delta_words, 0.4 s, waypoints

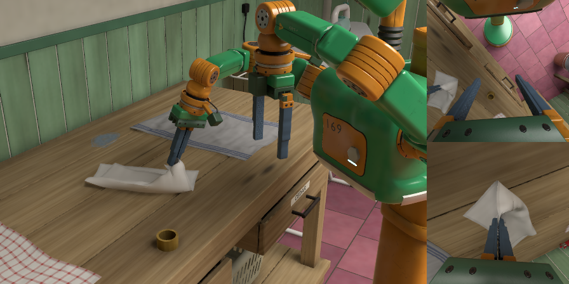R -95 543 1097, -33 94 -3, -77 -29 -56, 2. L 104 388 858, 0 100 0, 40 0 -91, 80. Camera 1451, 0 41 91, 100 0 0

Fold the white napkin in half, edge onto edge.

R right 12 down 26 away 7 tipnear 1 cw 7 close 2 L right 0 tipaway 0
